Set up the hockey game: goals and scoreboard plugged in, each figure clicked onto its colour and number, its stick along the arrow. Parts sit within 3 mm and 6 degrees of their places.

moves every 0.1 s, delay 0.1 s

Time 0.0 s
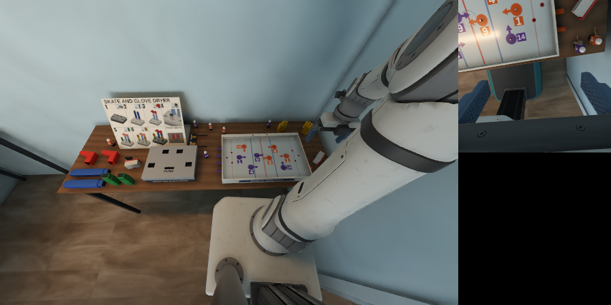C558 R590621344500600501600500495110e546509281 E503558

hold
B496500502
B486500507
B474500514
B464499522
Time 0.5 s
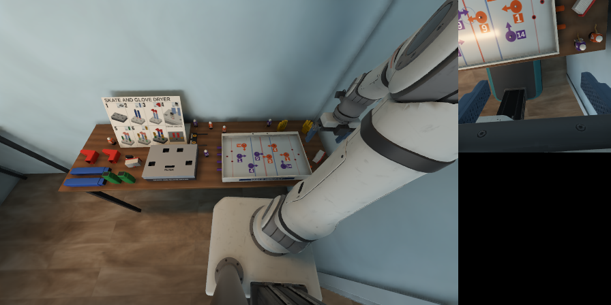C558 R590621344500600500600500495110e546509282 E503558

B459499528
R499500500 B459499530
B465499529
B475499524
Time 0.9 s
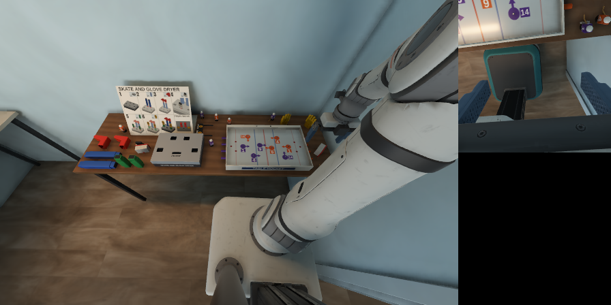C557 R590621344500600501600500495110e547509283 E503558

B488499516
R501501502
hold
hold
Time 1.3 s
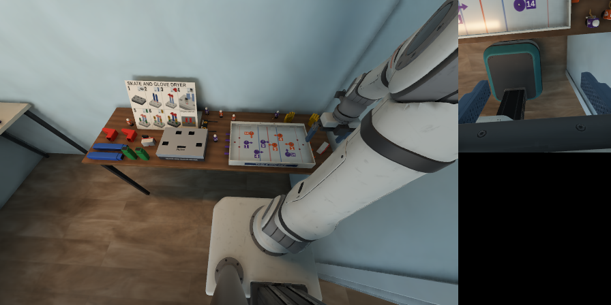C558 R590621344500600500600500495110e546509280 E503558

hold
hold
hold
R495499506 B500500500
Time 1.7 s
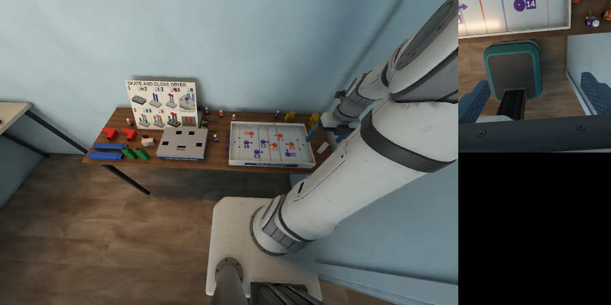C558 R590621344500600500600500495110e546509281 E503558

R488497512500500500460
R478497523500500500460
R469498531501500500460
R462500539501499500460
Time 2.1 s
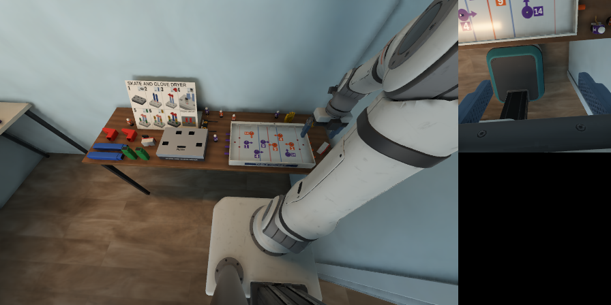C558 R579620354500600501600500495090e545510284 E503558

R458500544502498500460
R456500546502498500460
R455500546503498500467
R455500546503498501500
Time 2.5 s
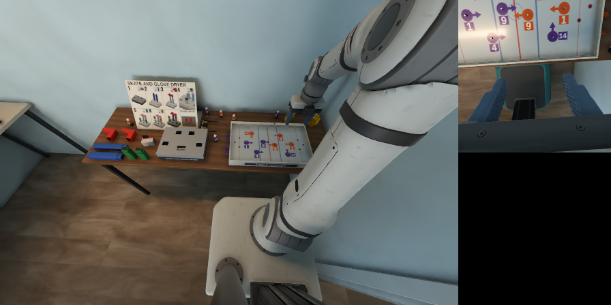C558 R563620371501600503600499498059e543511293 E503558

R455500547503498501500
R455500548503498501500
R455500547504498500500
R455500547504498500500
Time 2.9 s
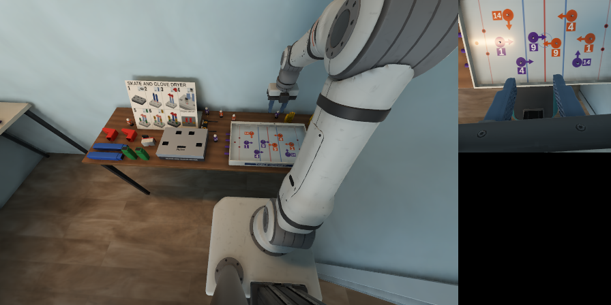C558 R544620390501600507600499501044e539516305 E503558

R455500547504497501500
R455500547503497501500
R456500547503498501500
R456500547503498500500
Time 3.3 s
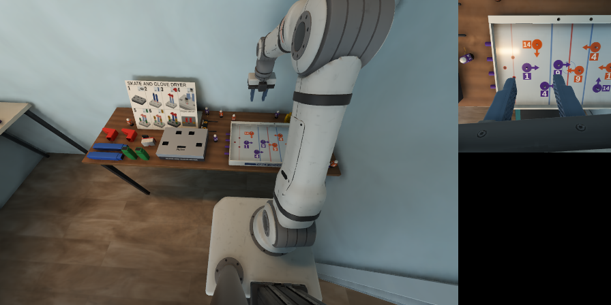C558 R525620410500599511600500504044e532523319 E503558

R456500547504498500500
R455500547504498501500
R455500546503498501500
R456501547503497500500
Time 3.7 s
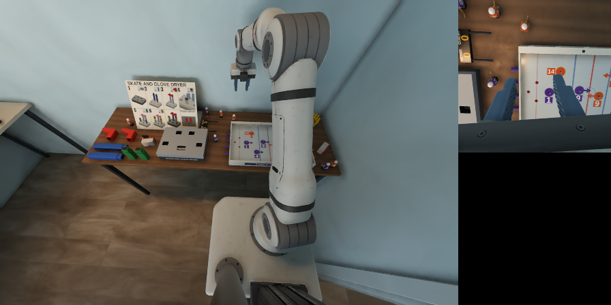C558 R506620429499599515600500507044e524534333 E503558

R456504547504497500500
R457512545
R461521541503499501500
R470534532503498501500
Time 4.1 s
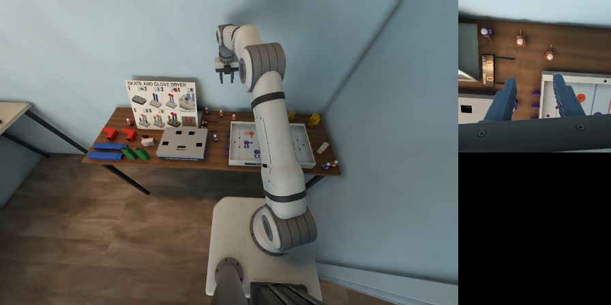C558 R488624447498598518600500510044e514554348 E503558

R480545522
R490554511
R497561505
R500564501
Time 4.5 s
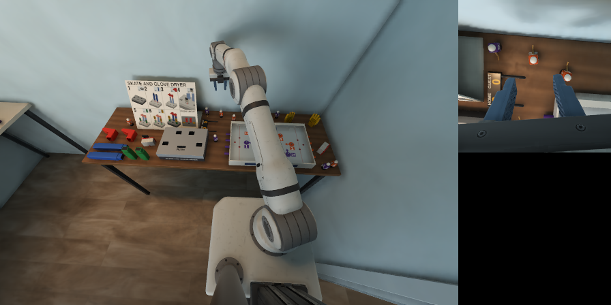C558 R482646453498598520599500511044e511569355 E503558

R501562499
R501556499
R501547500
R501533500
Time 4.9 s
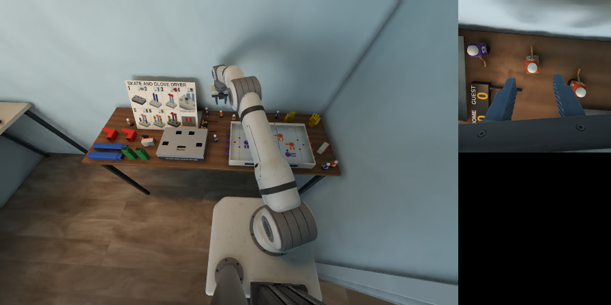C558 R483670453498598520599500511044e510579359 E503558

R500521500
R500509499
R500503499
hold
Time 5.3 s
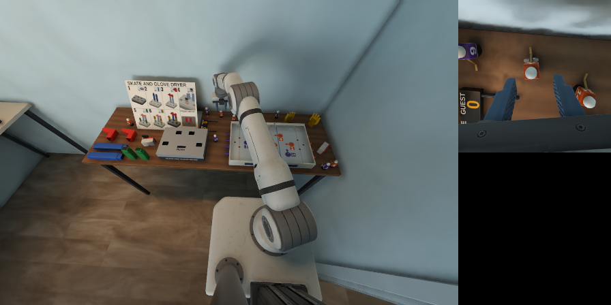C558 R483676453498598520599500511044e509582360 E503558

hold
R498505499
R496512499
R495522500
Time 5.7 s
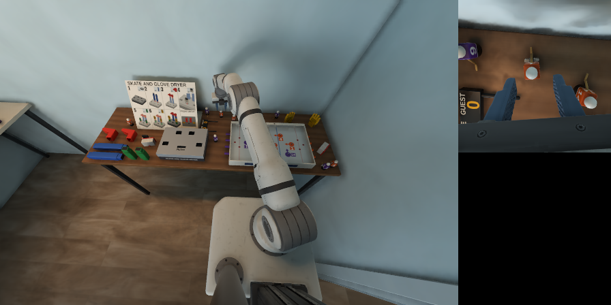C558 R482678453498598520599500511044e509584360 E503558

R495527502501501500500
R497526503
R498521504500500500490
R500515503
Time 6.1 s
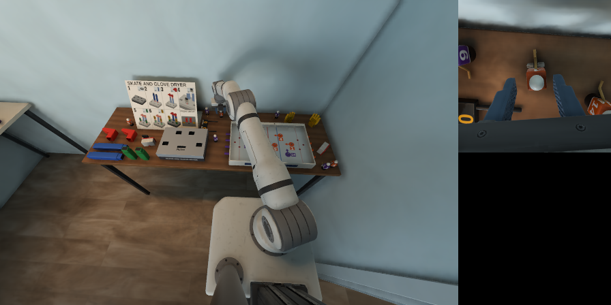C558 R481688454498598521599500511044e508593361 E503558

R500511502
R500505501
hold
R500500500
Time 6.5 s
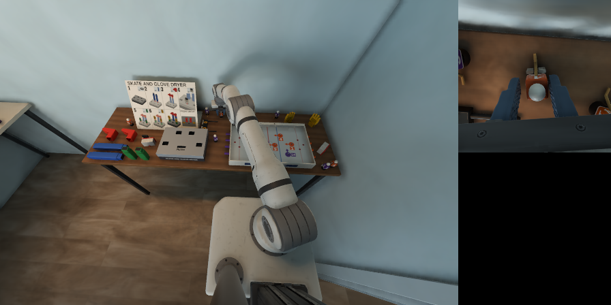C558 R481692455498598520599500511034e508596362 E503558

R500500500500500500466
hold
hold
hold
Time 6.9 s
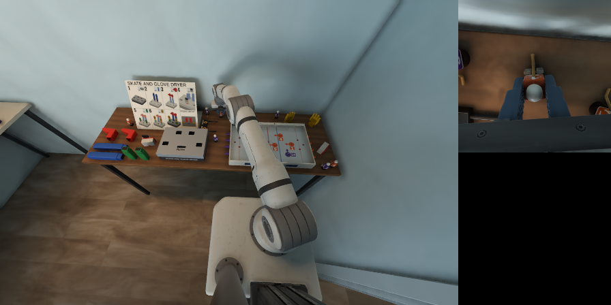C558 R481692455498598521599500511023e508597362 E503558

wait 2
R500492500
R501482499
R505469497
R512461492500499500500
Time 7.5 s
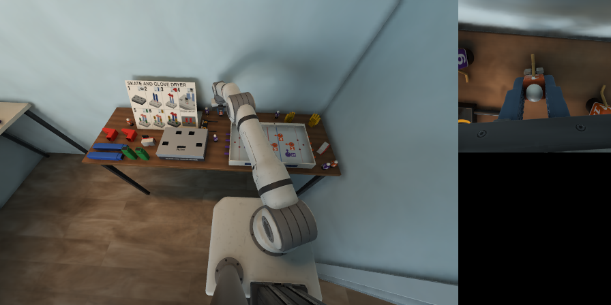C558 R481685454498598521599500511023e508590361 E503558

R526461484500496500500
R539468476500493500500
R548479471500487500500
R551488468499481500500
